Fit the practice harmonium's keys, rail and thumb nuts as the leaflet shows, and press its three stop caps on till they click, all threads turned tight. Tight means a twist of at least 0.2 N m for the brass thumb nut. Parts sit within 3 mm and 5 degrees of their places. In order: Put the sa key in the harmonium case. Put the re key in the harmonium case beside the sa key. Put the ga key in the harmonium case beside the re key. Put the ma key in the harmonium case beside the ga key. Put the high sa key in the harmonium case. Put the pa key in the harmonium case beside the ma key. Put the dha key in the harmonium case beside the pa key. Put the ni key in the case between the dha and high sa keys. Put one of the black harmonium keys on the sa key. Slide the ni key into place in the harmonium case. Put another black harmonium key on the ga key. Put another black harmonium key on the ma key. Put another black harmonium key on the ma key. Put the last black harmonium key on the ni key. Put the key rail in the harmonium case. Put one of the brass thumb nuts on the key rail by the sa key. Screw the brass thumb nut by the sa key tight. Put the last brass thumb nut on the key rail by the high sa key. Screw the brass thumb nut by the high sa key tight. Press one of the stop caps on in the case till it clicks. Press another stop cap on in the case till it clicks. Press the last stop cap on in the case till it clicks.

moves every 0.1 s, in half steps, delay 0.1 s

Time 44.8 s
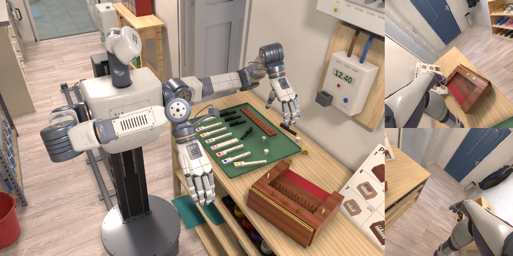C538 R506670403500600500545500411096t515488623i521606624m504606625r487607622l472604602e414640416 L580672492500600500455500589096t515512623i521394624m504394625r487393622l472396602e564680573

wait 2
Li501500500r500511501l500502501
Li502500500m501500500r500542494l502524507
Li502500500m502500500r502563467l506554496
Lr503550448l507561468
Ll505538455
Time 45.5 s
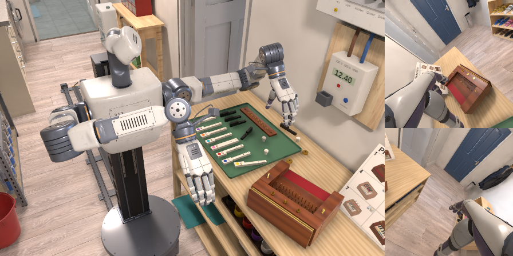C538 R506670403500600500545500411096t515488623i521606624m504606625r487607622l472604602e414640416 L580672492500600500455500589096t515512623i523395624m505394625r488438613l474424609e564680573

Ll501511465
Ll500500486
Lt500499500i501501500m500501500r500500495l500499494
R497500499 Lt500488501i500515501m500512500
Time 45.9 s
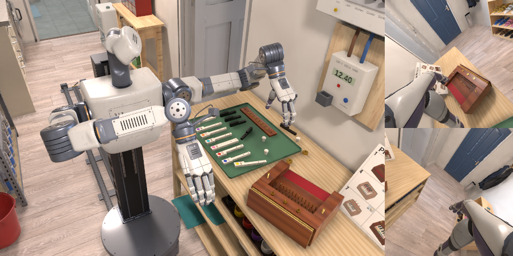C538 R506670403500600500545500411096t515488623i521606624m504606625r487607622l472604602e414640416 L580672492500600500455500589096t515512623i523394624m506394625r490460571l478462563e564680573

R491502499 Li500515501
R476504499500502500500 Lt500486501i500513500m500512500
R461506498500504500500 Lt500488500i500511500m500512500
R438510496500504500500 Lt500487500i500512500m500512500
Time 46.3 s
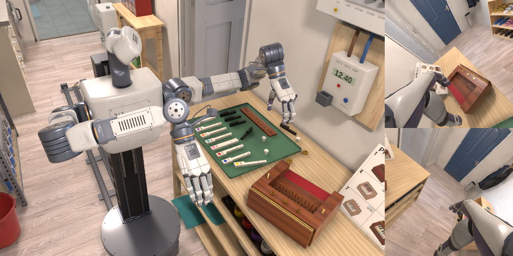C538 R504671403500600500545500410096t515488623i521606624m504606625r487607622l472604602e412641415 L580672492500600500455500589077t515500624i523410625m506406625r490460566l478461560e564680573

R417514495500506500500 Lt500488500i500512500m500512500
R396516492500508500500 Lt500489500i500510500m500512500
R384518493500510500500 Lt500491500i500505500m500507500
R378520493501510502500 Lt500498500i500503500m500505500
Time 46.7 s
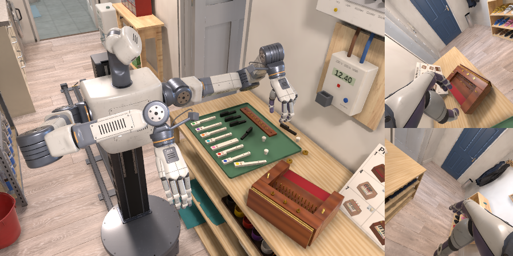C538 R488673402500600500541500409096t515488623i521606624m504606625r487607622l472604602e397642410 L580672492500600500455500589047t515485624i523424625m506421625r490460566l478461560e564681573

R373520493501510502500 Lt500497500m500503500
R372520491503510501500 Li500503500l500500499
R372522491503510501500 Lt501488498i500507499m500506498r500500498l501499498
R370522492501510502500 Lt500496499i500502499m500503499r500500499l501500500
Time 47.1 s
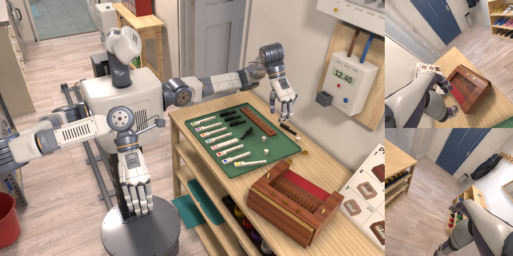C538 R463677400501600500534499406096t515488623i521606624m504606625r487607622l472604602e373646409 L580672492500600500455500589037t515480624i523428625m506427625r490460566l478461560e564681573

R373520493501510502500 Lt500502500i500498500m501499500r500499500l500500501
R373520493501510502500 Lr500500501l500500501
R372522491501510502500
R372522491500510500500e385542563
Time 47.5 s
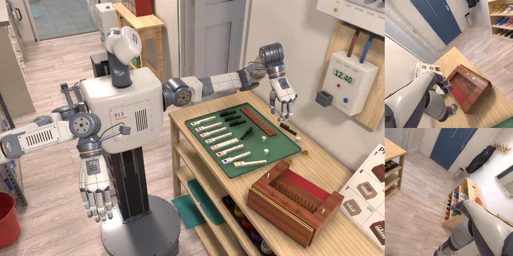C538 R436682399500600500527500404096t515488623i521606624m504606625r487607622l472604602e348654414 L580672492500600500455500589034t515478624i523429625m507428625r490460566l479461560e564681573

R372520491500510500500
R373520493501510502500
R376520494501510502500
R384520493501510502500
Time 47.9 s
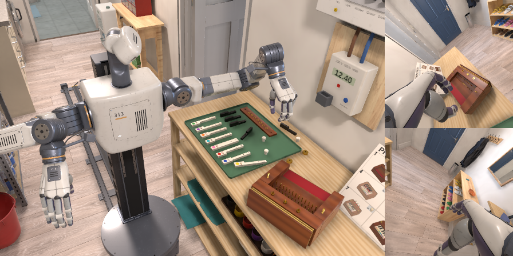C538 R410686397500600500520500402096t515488623i521606624m504606625r487607622l472604602e325664429 L580672492500600500455500589036t515479624i523428625m507428625r490460566l479461560e564681573

R393518494500508500500
R412514495500506500500
R430510495501506502500
R454508496
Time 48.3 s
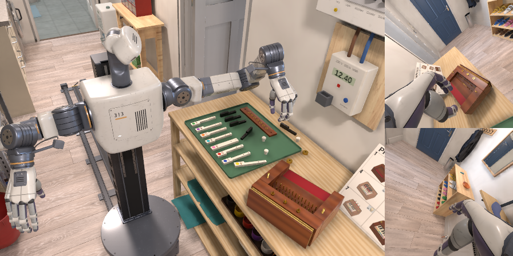C538 R388690396501600500514500401096t515488623i521606624m504606625r487607622l472604602e311674446 L580672492500600500455500589036t515479624i523428625m507428625r490460566l479461560e564681573

R473506497
R489502498500502500500
hold
R500500500
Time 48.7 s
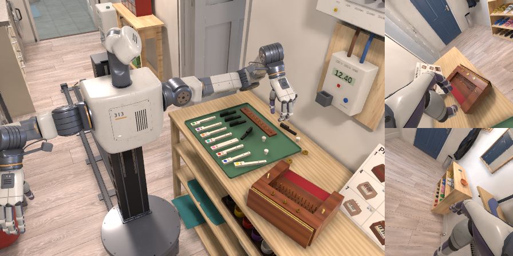C538 R381691395500600500512500401096t515488623i521606624m504606625r487607622l472604602e309677451 L580672492500600500455500589036t515479624i523428625m507428625r490460566l479461560e564680573

hold
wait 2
R500498500
R500496500
R500492500e500494500 Le500502500
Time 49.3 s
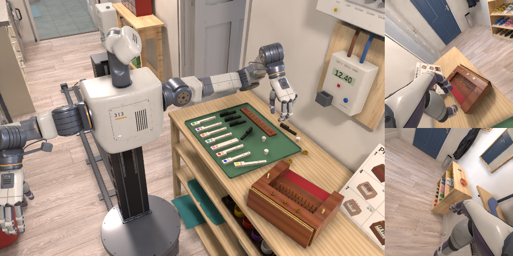C538 R381691395500600500512500401096t515488623i521606624m504606625r487607622l472604602e309677451 L580672492500600500455500589036t515479624i523428625m507428625r490460566l479461560e564680573

R500488500e500490500 L500502500e500502500
R500484500e500484500 Le499502498
R500480500e500482500 Le497502499
R500478500e500478500 Le497500499
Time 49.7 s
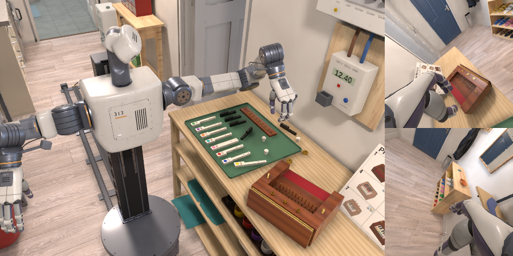C538 R381689395500600500512500401096t515488623i521606624m504606625r487607622l472604602e309675451 L580673492500600500455500589036t515479624i523428625m507428625r490460566l479461560e564681573

R500476500e501476502 Le497502499
R500474500e500472500 Le497502499
R500470500e500468500 Le495502498
R500468500e500466500 Le495500498
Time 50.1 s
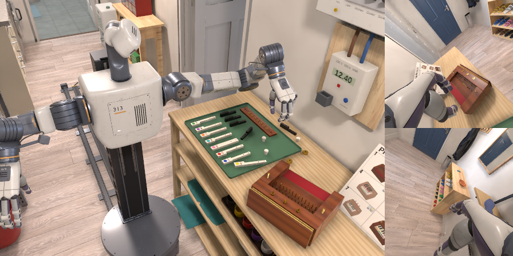C538 R380683395500600500512500401096t515488623i521606624m504606625r487607622l472604602e309670451 L580673492500600500455500589036t515479624i523428625m507428625r490460566l479461560e563681573

R500464500e500464500 Le493500498
R500464500e500462500 Le491500499
R502458499e500458500 Le489498500
R500458500e500458500 Le487498501
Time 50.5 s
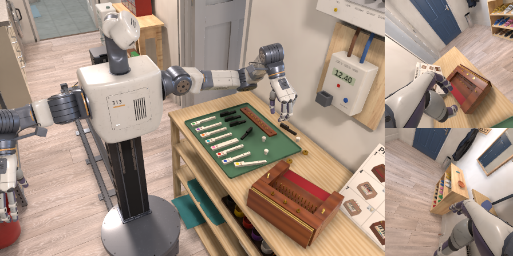C538 R381676395500600500512500401096t515488623i521606624m504606625r487607622l472604602e309663451 L580673492500600500455500589036t515479624i523428625m507428625r490460566l479461560e562681572

R500456500e498456501 Le485498501
R500454500e499454503 Le485496501
R500454500e500454500 Le484494502
R500452500e500454500 Le482492505
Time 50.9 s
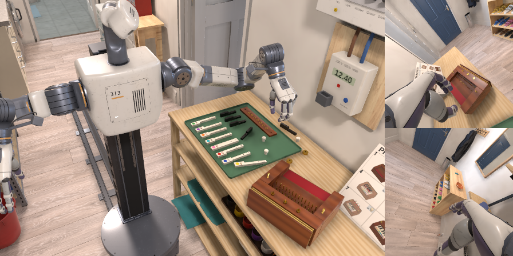C538 R381667395500600500512500401096t515488623i521606624m504606625r487607622l472604602e309653451 L580673492500600500455500589036t515479624i523428625m507428625r490460566l479461560e559680572

R500452500e500454500 Le481492505
R500454500e500454500 Le481492505
R500450500e501456497 Le481490505
R500450500e501456497 Le481488505
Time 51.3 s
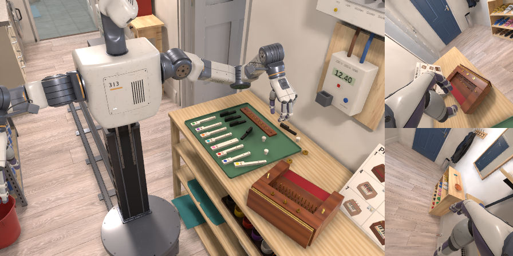C538 R381657395500600500512500401096t515488623i521606624m504606625r487607622l472604602e309644451 L580673492500600500455500589036t515479624i523428625m507428625r490460566l479461560e555679573

R500452500e501456497 Le479488506
R500454500e500454500 Le479486506
R500456500e500456500 Le479484506
R500458500e500458500 Le479484506
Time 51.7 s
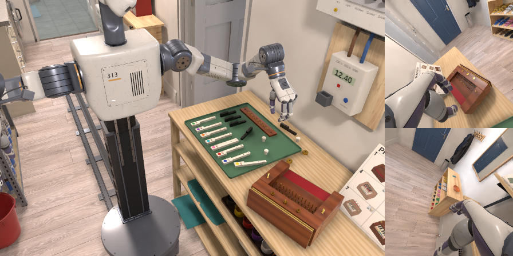C538 R381647395500600500512500401096t515488623i521606624m504606625r487607622l472604602e309635450 L580673492500600500455500589036t515479624i523428625m507428625r490460566l479461560e551676574

R500456500e500458500 Le477482507
R500458500e499456503 Le477480507
R500458500e499456503 Le477480507
R500460500e499458503 Le478478509
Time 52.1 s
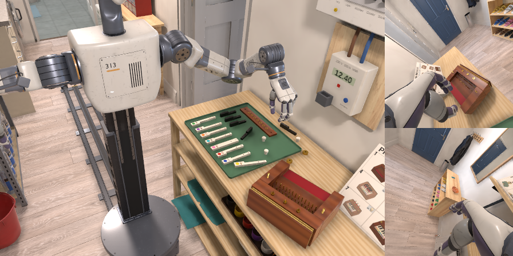C538 R381638395500600500512500401096t515488623i521606624m504606625r487607622l472604602e309626450 L580673492500600500455500589036t515479624i523428625m507428625r490460566l479461560e547672576

R500460500e499458503 Le478476509
R500464500e498460505 Le477476507
R500468500e498462505 Le479478506
R500470500e499468503 Le482480505
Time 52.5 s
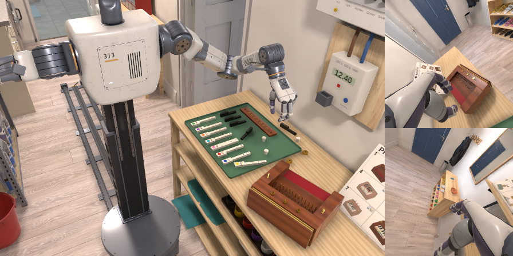C538 R381630395500600500512500401096t515488623i521606624m504606625r487607622l472604602e309617451 L580673492500600500455500589036t515479624i523428625m507428625r490460566l479461560e542667577

R500472500e500474500 Le486484503
R500474500e500476500 L500498500e488486502
R500478500e500478500 Le490486502
R500480500e500480500 Le491488504
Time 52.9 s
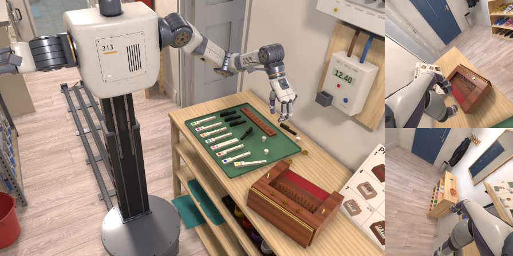C538 R381624395500600500512500401096t515488623i521606624m504606625r487607622l472604602e309611451 L580673492500600500455500589036t515479624i523428625m507428625r490460566l479461560e539664578

R500484500e500484500
R500488500e500488500
R500492500
R500494500
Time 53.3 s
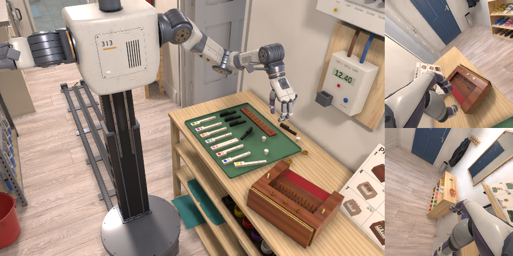C538 R381621395500600500512500401096t515488623i521606624m504606625r487607622l472604602e309607451 L580672492500600500455500589036t515479624i523428625m507428625r490460566l479461560e537662578

hold
R502498499
hold
R500500500
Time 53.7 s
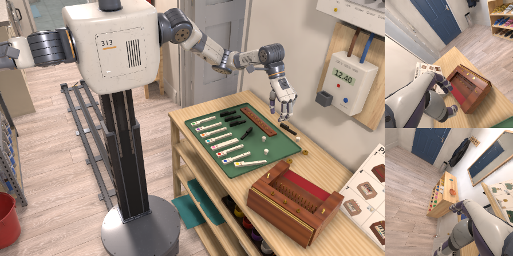C538 R381620395500600500512500401096t515488623i521606624m504606625r487607622l472604602e309607451 L580673492500600500455500589036t515479624i523428625m507428625r490460566l479461560e537662578

hold
hold
B500500507
B501500519
B502500534
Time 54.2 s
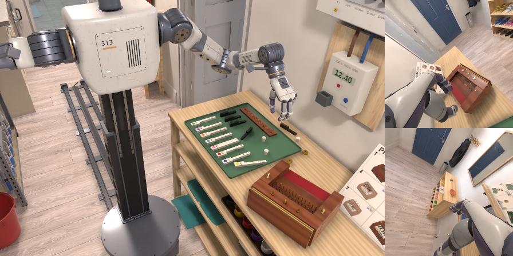C538 R382620394500600500513500401096t515488623i521606624m504606625r487607622l472604602e309607450 L580672494500600500454500589036t515479624i523428625m507428625r490460566l479461560e537662579

B502500547
B502500558
B503500567
B503499572
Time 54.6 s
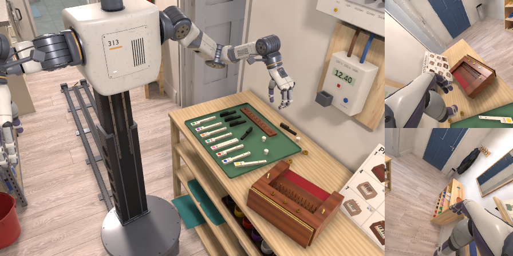C538 R403620388500600500528500404096t515488623i521606624m504606625r487607622l472604602e321607435 L584672516500600500441500581036t515479624i523428625m507428625r490460566l479461560e530662592

B503499575
B503500573
B503499569
B503499561
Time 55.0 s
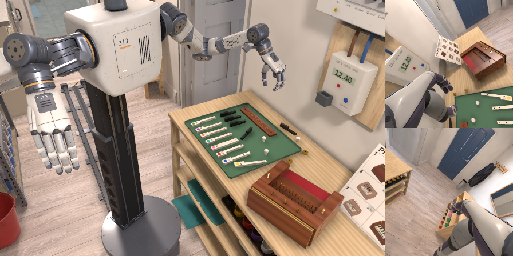C538 R434620385500600500548501412096t515488623i521606624m504606625r487607622l472604602e344607412 L584672548500600500425500566036t515479624i523428625m507428625r490460566l479461560e514662611

B502499552
B501499539
B501500524
B501500510
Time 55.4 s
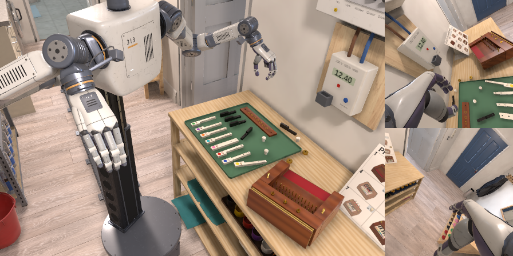C538 R455620386500600500560501420096t515488623i521606624m504606625r487607622l472604602e363607399 L580672569500600500417500555036t515479624i523428625m507428625r490460566l479461560e500662622

hold
hold
hold
hold
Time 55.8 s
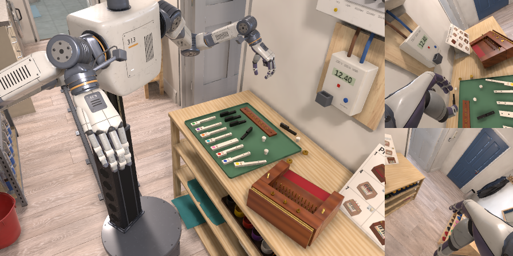C538 R456620386500600500560500420096t515488623i521606624m504606625r487607622l472604602e366607398 L579672570500600500416500554036t515479624i523428625m507428625r490460566l479461560e498662623

hold
hold
L499502498500502500500
L499504492502506499500
L495508482503510501500e509502495
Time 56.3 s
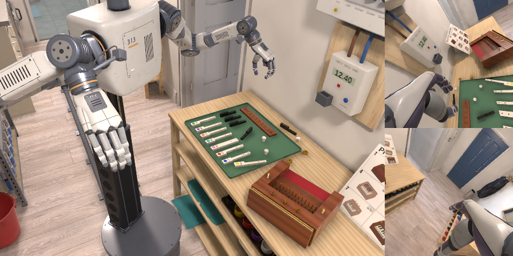C538 R456620386500600500560500420096t515488623i521606624m504606625r487607622l472604602e366607398 L579673570500600500417500555036t515479624i523428625m507428625r490460566l479461560e498662623

L494510472503516501500e513506489
L493514464504524500500e517506487
L490516457507530502500e520504486
L484518448507536502500e525506482
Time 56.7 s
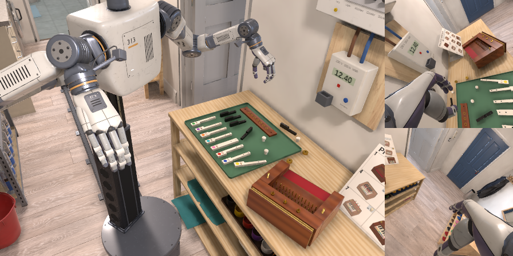C538 R456620386500600500560500420096t515488623i521606624m504606625r487607622l472604602e366607398 L578675564500600503425498566036t515479624i523428625m507428625r490460566l479461560e501662622

L482520441509542501500e527506481
L479524435508548499500e530506478
L475524430510554498500e533506475
L470524428509558496500e536506471
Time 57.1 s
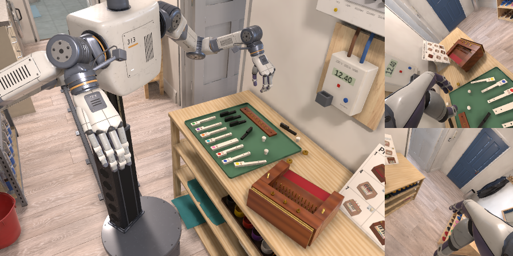C538 R456620386500600500560500420096t515488623i521606624m504606625r487607622l472604602e366607398 L574679552502600510449493586036t515479624i523428625m507428625r490460566l479461560e506663618

L467522425511564496500e540502470
L464522424510570494500e542498469
L461522427510572494500e544496468
L458522430510576494500
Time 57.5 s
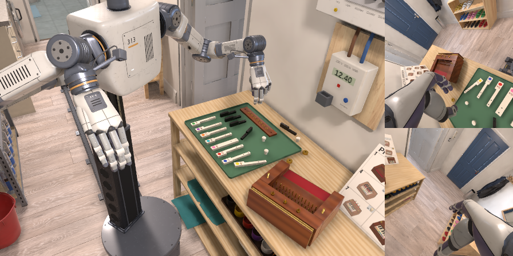C538 R456620386500600500560500420096t515488623i521606624m504606625r487607622l472604602e366607398 L568684537512598515493486599036t515479624i523428625m507428625r490460566l479461560e515664612

L455520434510578492500
L455520438510580492500e547486465
L453522445510584492500e547482467
L454522453510584492500e547478467
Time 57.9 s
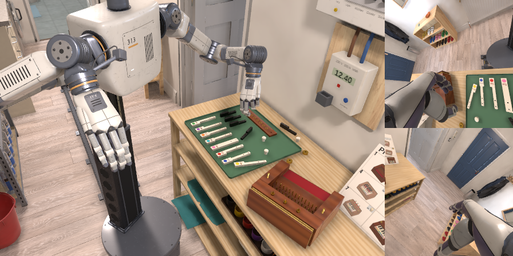C538 R456620386500600500560500420096t515488623i521606624m504606625r487607622l472604602e366607398 L559689523525596513546476586036t515479624i523428625m507428625r490460566l479461560e524662605

L455524460510586492500e545476468
L456524470510586494500e545472468
L460524479511582496500e542470471
L463524488510582498500e541468472
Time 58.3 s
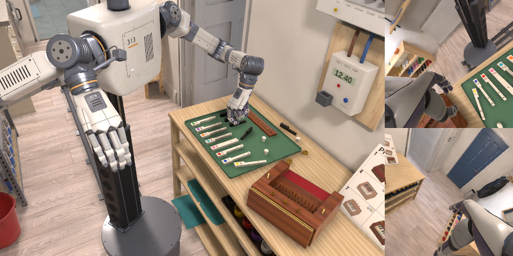C538 R456620386500600500560500420096t515488623i521606624m504606625r487607622l472604602e366607398 L550693515535594501585467542036t515479624i523428625m507428625r490460566l479461560e534657598

L467524498511580500500e538466475
L471524507512576504500e536464476
L475522514515572505500e536462476
L481520518513568506500e532462477
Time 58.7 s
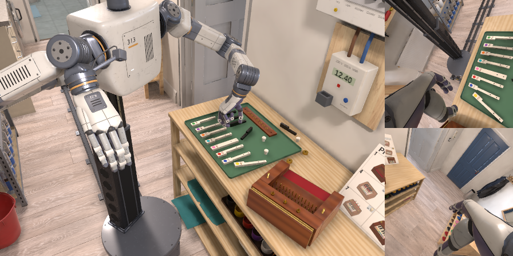C538 R456620386500600500560500420096t515488623i521606624m504606625r487607622l472604602e366607398 L543698514532594490593467487036t515479624i523428625m507428625r490460566l479461560e542650592

L484520525514564508500e529460480
L488518530515560511500e526462484
L494516534515554511500e522464485
L496514536515548511500e520466486
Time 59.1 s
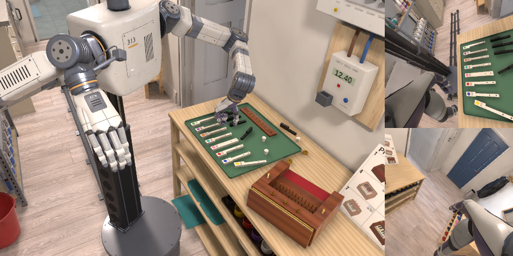C538 R456620386500600500560500420096t515488623i521606624m504606625r487607622l472604602e366607398 L540703520521597487579475444036t515479624i523428625m507428625r490460566l479461560e548642589

L499512537515542511500e517466489
L499508537514538514500e515468490
L501506536513532512500e512472493
L502506533513528512500e510476494
